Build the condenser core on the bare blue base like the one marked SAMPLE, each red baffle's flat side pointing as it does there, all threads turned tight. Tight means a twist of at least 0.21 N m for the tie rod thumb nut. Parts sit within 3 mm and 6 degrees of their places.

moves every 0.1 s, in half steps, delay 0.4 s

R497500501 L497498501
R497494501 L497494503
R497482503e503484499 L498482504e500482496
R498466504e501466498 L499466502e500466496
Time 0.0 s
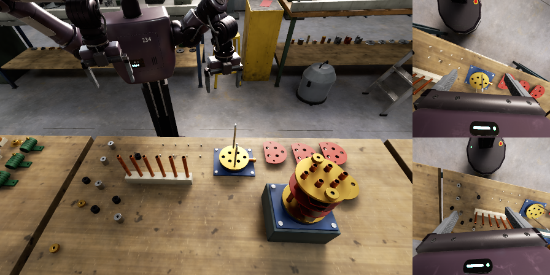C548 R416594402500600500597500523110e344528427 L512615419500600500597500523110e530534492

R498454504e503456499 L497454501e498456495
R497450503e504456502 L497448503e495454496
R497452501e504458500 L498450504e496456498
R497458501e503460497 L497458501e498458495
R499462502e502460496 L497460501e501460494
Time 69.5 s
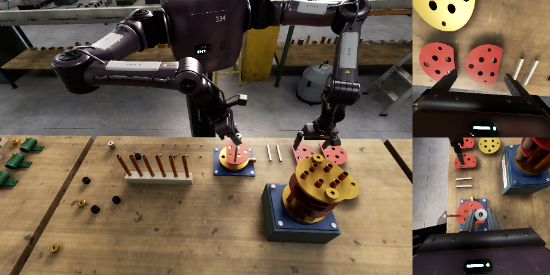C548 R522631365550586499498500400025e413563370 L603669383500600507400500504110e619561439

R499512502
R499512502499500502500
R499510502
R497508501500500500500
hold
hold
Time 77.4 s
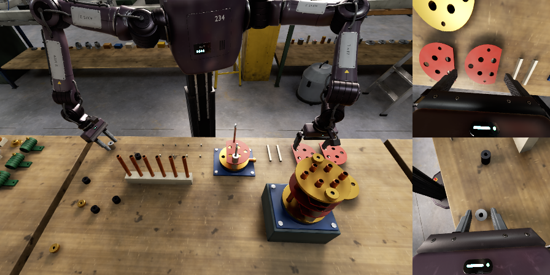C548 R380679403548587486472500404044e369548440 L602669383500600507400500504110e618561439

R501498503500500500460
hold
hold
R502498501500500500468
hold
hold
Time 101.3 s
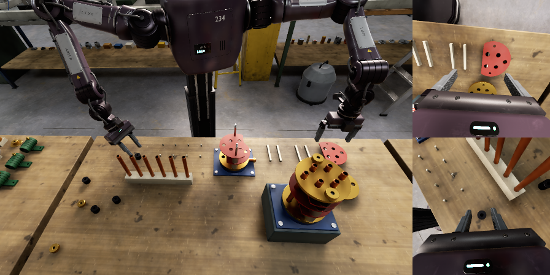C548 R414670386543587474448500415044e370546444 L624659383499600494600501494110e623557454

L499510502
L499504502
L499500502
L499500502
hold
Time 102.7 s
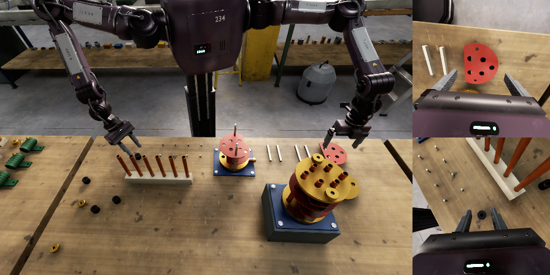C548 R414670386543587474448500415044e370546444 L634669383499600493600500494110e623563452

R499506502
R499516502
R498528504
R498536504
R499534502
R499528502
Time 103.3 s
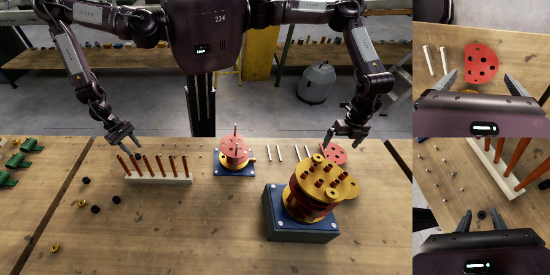C548 R414670386543587474448500415044e370546444 L634669383499600493600500494110e623563452

R499520502
R501514503
R501508503
hold
hold
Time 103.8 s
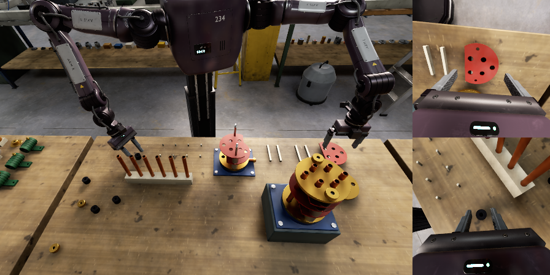C548 R414679387543587474448500415044e368551437 L634669383499600493600500494110e623563452

R499498502499500502460
R499498502499500502460
R499498502500500500460
R499500502
R499500502500500500469
hold
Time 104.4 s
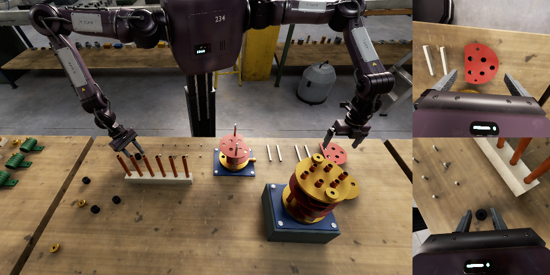C548 R414681387542587474448500415044e368553435 L634669383499600493600500494110e623563452

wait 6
R499502502
hold
hold
R499492502
R501478503
R512462499498498499500e502484526
R526452498500494500500e502484530
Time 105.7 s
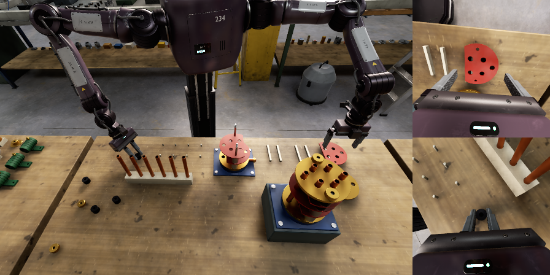C548 R414681387542587474448500415024e368552435 L634669383499600493600500494110e623563452

R555450490500488500500
R579458487500484500500
R592460483500482500500
R595460482501480498500
R595460482501480498500
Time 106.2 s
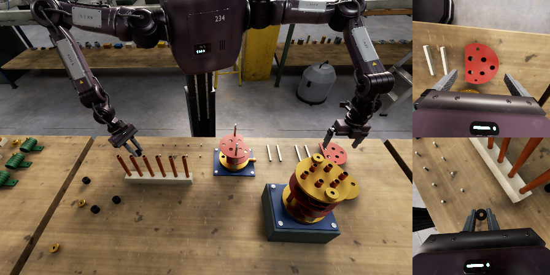C548 R418672386543587475451500413024e369549441 L634669383499600493600500494110e623563452

R594460484500480500500 L499498502
R596458485498480499500
R597458483498480499500
R595460482500480500500
R595460482500480500500
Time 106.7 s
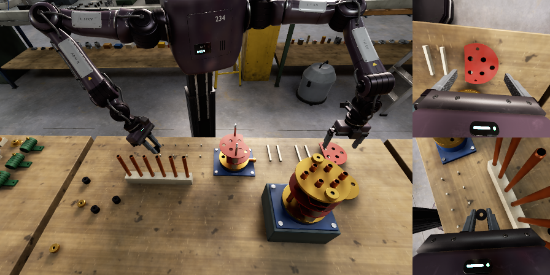C548 R444661381547587484467500406024e368553434 L634669383499600493600500494110e623563452

R595460482500480500500
R594458484500480500500
R594458484500480500500e560532398
R594460484500480500500e570520399
R594460484500480500500
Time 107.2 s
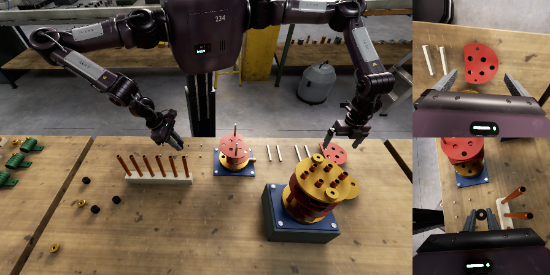C548 R471650375549587493486500401024e372565415 L634669383499600493600500494110e623563452

R593458485501480498500
R594458484500480500500
R591460484498480499500
R582462486498482499500
R569470489498486499500
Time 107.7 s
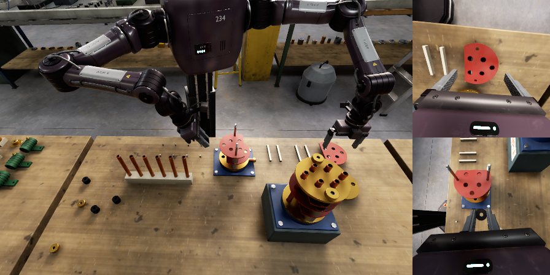C548 R497639370549587503505500400024e388573388 L634669383499600493600500494110e623563452

R549486492501490498500
R530500495501494498500
R510506498
R500506500
R497506501
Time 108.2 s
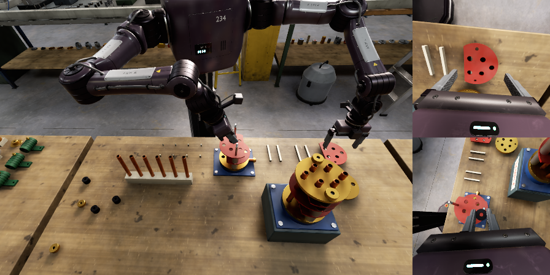C548 R520630366548587510522500402024e412572371 L634669383499600493600500494110e623563452

R496504503
hold
R497500501
hold
hold
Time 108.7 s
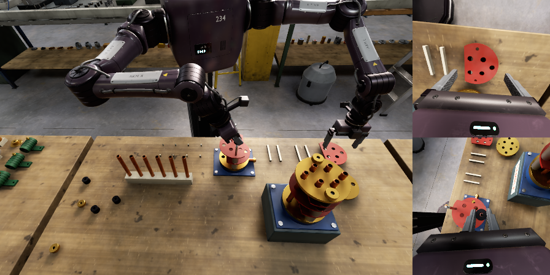C548 R523632365549587512523500403024e416573370 L634669383499600493600500494110e623563452

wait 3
R496498503
hold
hold
R495502502
R495508502499498502500
R496512503
R499512502500500500500
R497510501
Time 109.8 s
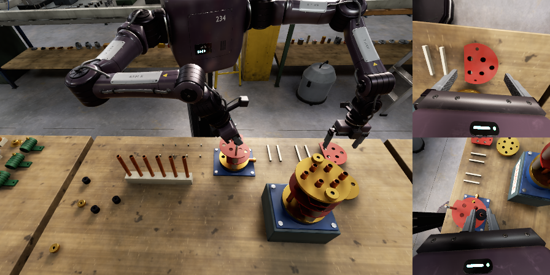C548 R523632365549587511523500403024e416573370 L634669383499600493600500494110e623563452

R496508503
R496504503
hold
hold
R497508501
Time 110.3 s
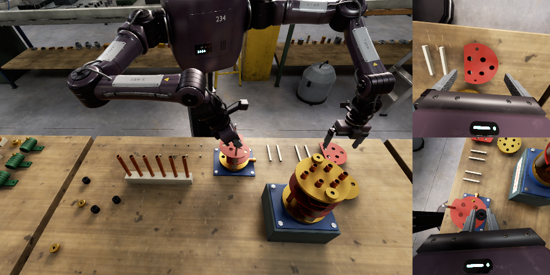C548 R522635365548587512524500403024e416575370 L634669383499600493600500494110e623563452

R497522501
R496538503
R496550503e504516502
R497548501
R497536501
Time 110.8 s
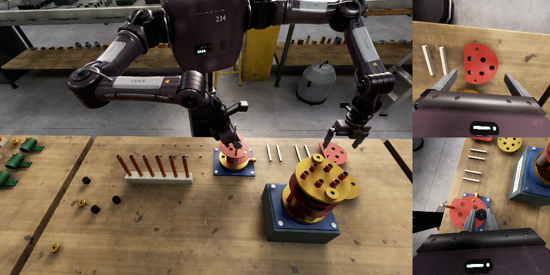C548 R522637365548587512524500403024e416575370 L634669383499600493600500494110e623563452

R497524501
R496516503500500500514
hold
hold
hold
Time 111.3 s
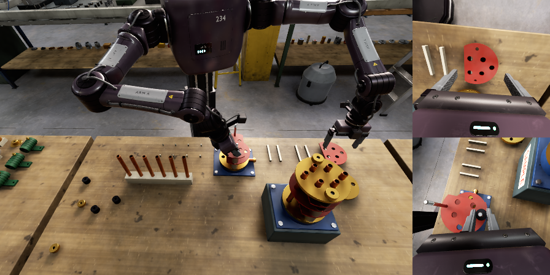C548 R522649365548587512524500403024e416579371 L634669383499600493600500494110e623563452

hold
hold
hold
hold
R489492499
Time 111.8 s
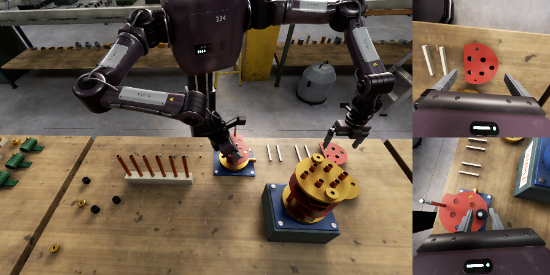C548 R522650365548587512524500403038e416580371 L634669383499600493600500494110e623563452

R479480496
R461466493
R443454488500504500506
R425446484500508500500
R412444479500510500500
R404446477500510500500
R401450478500512500500
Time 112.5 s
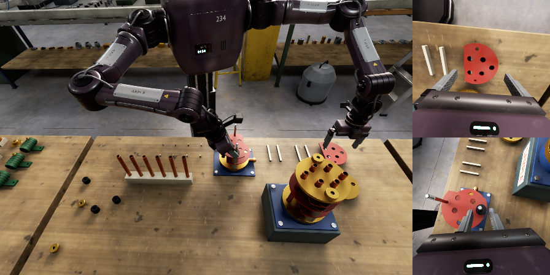C548 R518646364548587512524500403038e412578372 L634669383499600493600500494110e623563452

R399460477500512500500
R396470475500512500500
R392480473501512498500
R391490475500512500500
R389496474500512500500
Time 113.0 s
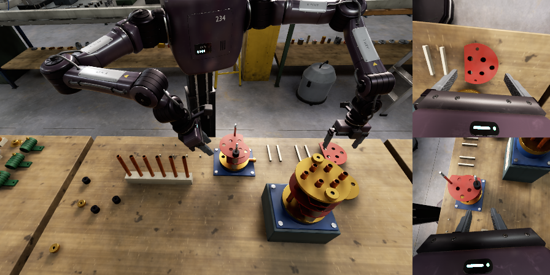C548 R494632358549587507514500401044e392570384 L634669383499600493600500494110e623563452

R390500472500512500500
R392504473500512500500
R394510474500512500500
R394522474502514501500
R398534476502514501500
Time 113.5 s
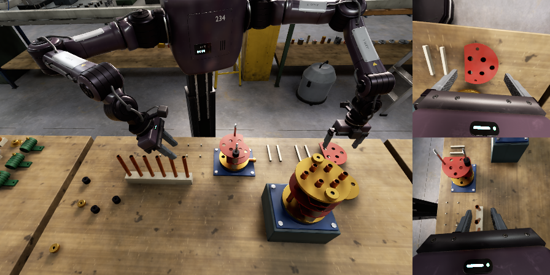C548 R465627350550587501502500400044e377566402 L634669383499600493600500494110e623563452

R404550477499514502500
R412562479497514501500
R420572481500512500500
R426580482500512500500
R433586486500512500500
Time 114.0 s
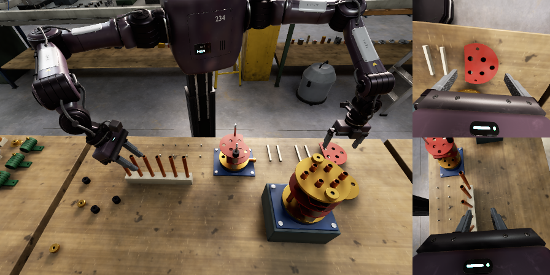C548 R436632343550587496490501401044e372563414 L634669383499600493600500494110e623563452

R438586486499512502500
R446578488499512502500
R457566491497510501500
R477544497
R493526501500502500500
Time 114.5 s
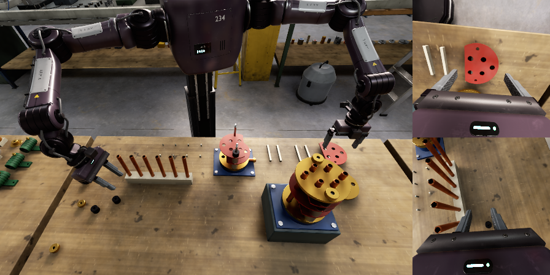C548 R414653337549586490478501402044e371564415 L634669383499600493600500494110e623563452

R499512502
R501506503
hold
hold
hold
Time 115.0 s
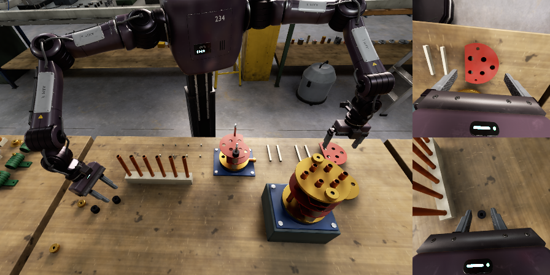C548 R404669335548586486472500404044e373568410 L634669383500600493600500494110e623563452

hold
hold
R502498501
R504498502
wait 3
R501504503
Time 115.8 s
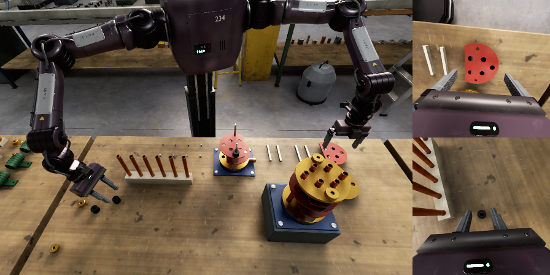C548 R405670335548587486472500404044e373568410 L634669383499600493600500494110e623563452

R501514503
R500526504
R500534504499500502500
R498534504
R501528503
R501520503
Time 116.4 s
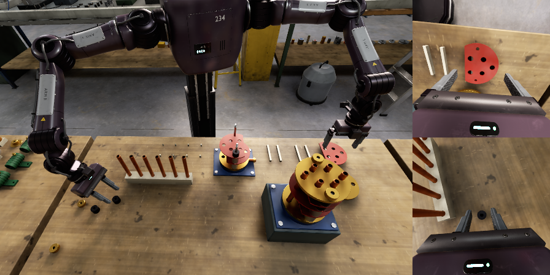C548 R405671335548587486472500404044e374569410 L634669383499600493600500494110e623563452

R501514503
R501506503
hold
hold
R499498502500500500460
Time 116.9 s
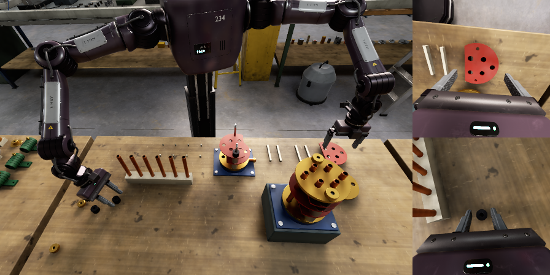C548 R405680335548587486472500404044e375572407 L634669383499600493600500494110e623563452

R500498500500500500460
R502498501500500500460
hold
hold
R499498502498500499463
hold
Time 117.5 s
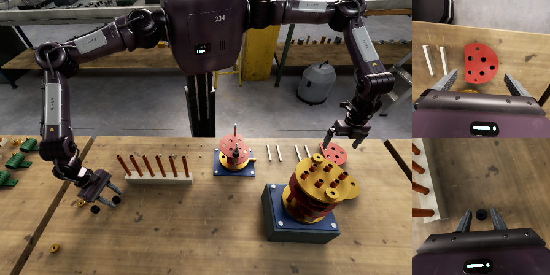C548 R405681335548587486472500404044e376573406 L634669383499600493600500494110e623563452

R501498503500500500500
R501498503
hold
hold
hold
hold
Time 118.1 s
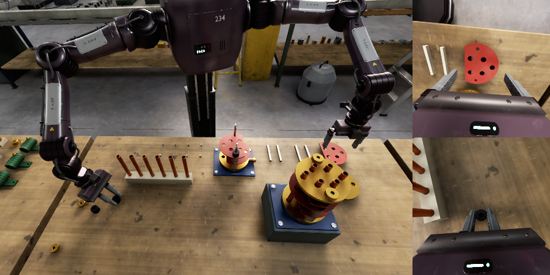C548 R405681335548587486472500404025e376573406 L634669383499600493600500494110e623563452

R499488502
R501472503
R503448504500498500500
R504428505500496500500
R505408507500494500500
R507394508500492500500
R510388507501490498500
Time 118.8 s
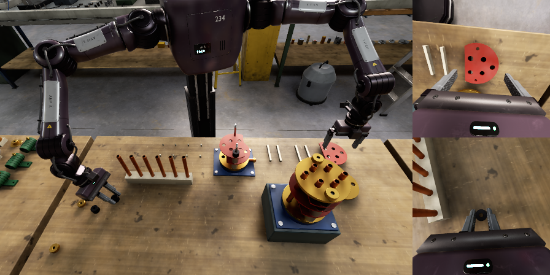C548 R405677335548587486472500404025e375571408 L634669383500600493600500494110e623563452

R515390510501488498500
R528396515502488501500
R543402522502488501500
R562418532501488498500
R581440540501488498500
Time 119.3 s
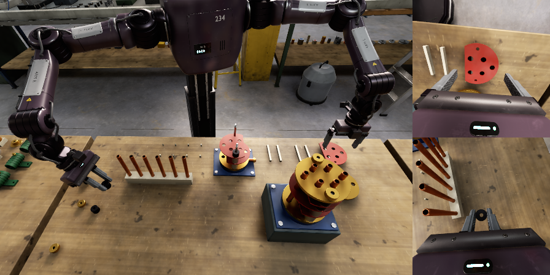C548 R407650336549587489478499402025e371564415 L634669383499600493600500494110e623563452

R594464544500488500500
R599482547500488500500
R601494548501490498500
R601498548501490498500
R601498548501490498500
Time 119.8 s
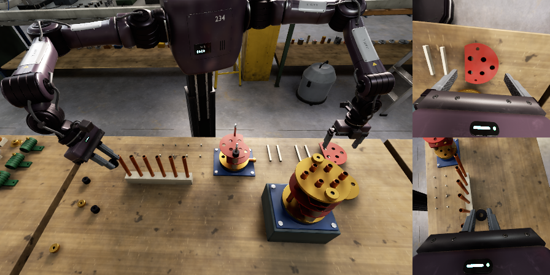C548 R423628344549587495489500401025e370561420 L634669383499600493600500494110e623563452

R600500550500490500500
R600500550498490499500
R599498547499490497500
R599498547501490498500e528520438
R599498547500490500500e536520431
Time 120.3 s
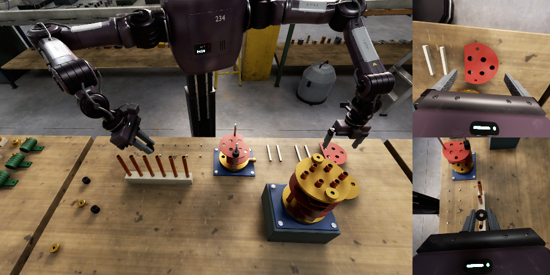C548 R451627356549587500499500400025e371562417 L634669383499600493600500494110e623563452

R599498547500490500500e547522423
R599498549500492500500e554524422
R599498549500492500500e564522420
R597498548500490500500e576522420
R599498547500490500500e588522422
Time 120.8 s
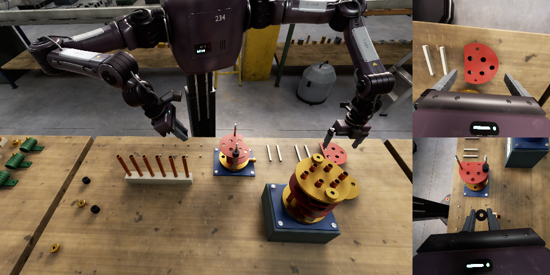C548 R479627369549587505509500400025e377567402 L634669383499600493600500494110e623562452

R598498546499490497500e599520430
R593500546499490497500e598514441
R582502542500492500500
R559508530500494500500
R535518520
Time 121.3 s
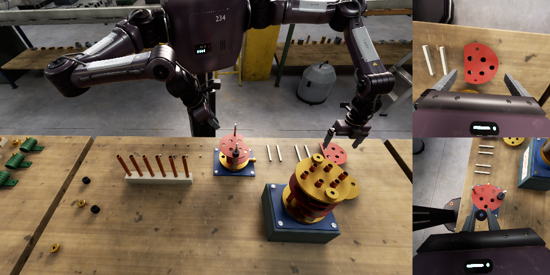C548 R507627382549587509518500402025e397573380 L634669383499600493600500494110e623562452

R514518512
R500512504
R496504500
R497502501
R499502502
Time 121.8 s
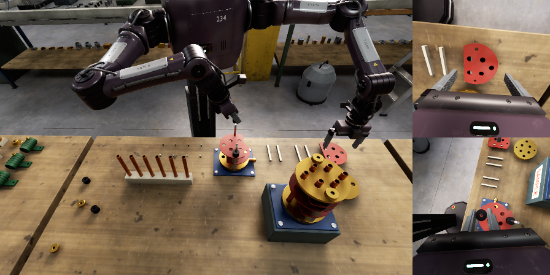C548 R524630390548587512523500403025e418576369 L634669383499600493600500494110e623563452

hold
hold
hold
hold
hold
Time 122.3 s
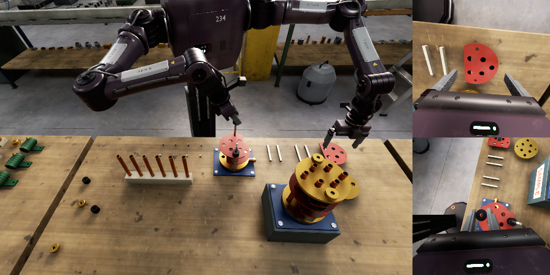C548 R525632390548587512523500403025e419577369 L634669383499600493600500494110e623563452

R495500502
R493500501
hold
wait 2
R499504502
R500508500
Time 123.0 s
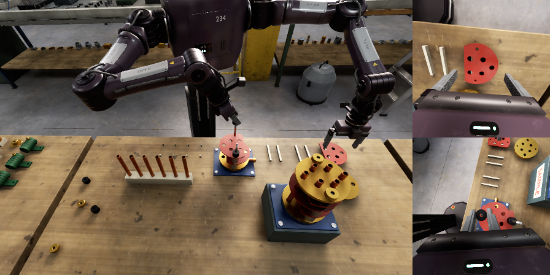C548 R524632390548587512523500403025e418577370 L634669383499600493600500494110e623563452

R499510502
R496512503
R496512503498500499500
R497508501
R497504501
hold
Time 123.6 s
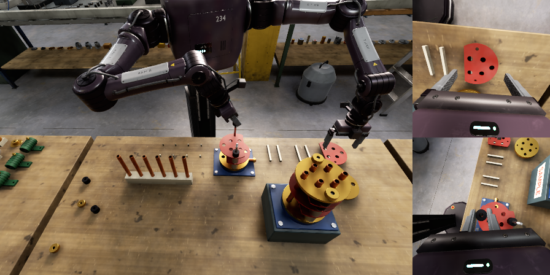C548 R524634390548587512523500403025e418578370 L634669383499600493600500494110e623563452

hold
hold
R496508503
R496522503
R497538501
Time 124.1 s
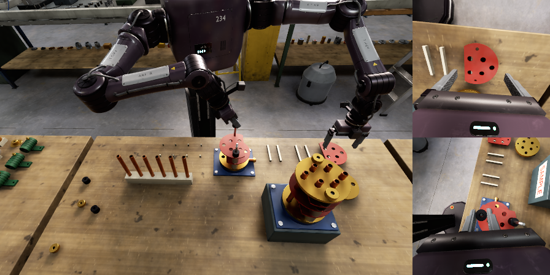C548 R524636390549587511523499403025e418579370 L634669383499600493600500494110e623563452

R497550501
R499548502
R497536501
R497524501
R496516503500500500513
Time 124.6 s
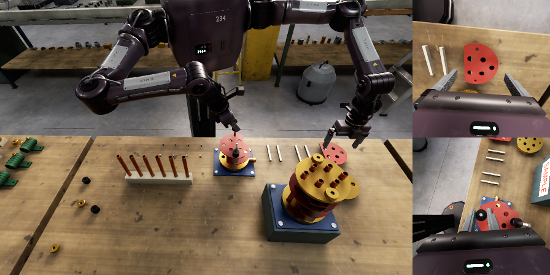C548 R524642390549587511523500403025e417582371 L634669383499600493600500494110e623563452

R496508503
hold
hold
hold
hold
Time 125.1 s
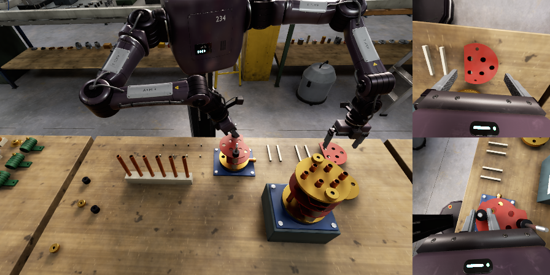C548 R524651390549587511523500403025e417586372 L634669383499600493600500494110e623563452

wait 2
R491490500
R479480496
R460466490500502500500
R441456483500506500506
R426450473500514500500
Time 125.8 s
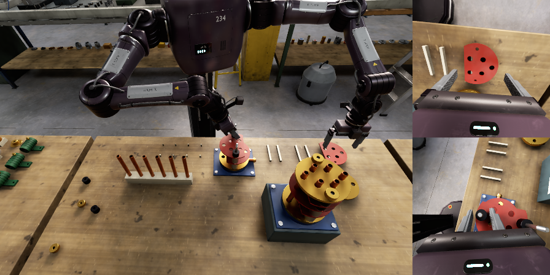C548 R524650390548587511523500403038e417587373 L634669383499600493600500494110e623563452

R413450464500522500500
R408452457500524500500
R406456456500524500500
R404462455500526500500
R401468453502526501500
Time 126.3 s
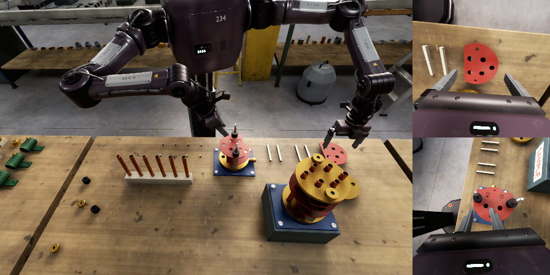C548 R510640384549587507515500401038e404580377 L634669383499600493600500494110e623563452

R399476452502526501500
R399482452500526500500
R396490453500526500500
R396496453500526500500
R397498451500526500500
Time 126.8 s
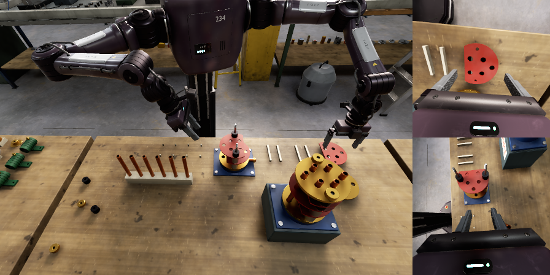C548 R483629371550587496491500400044e381569397 L634669383499600493600500494110e623563452

R397500451500526500500
R397500451500526500500e489490546
R396504453500526500500
R396510453499526502500
R398518454499528502500
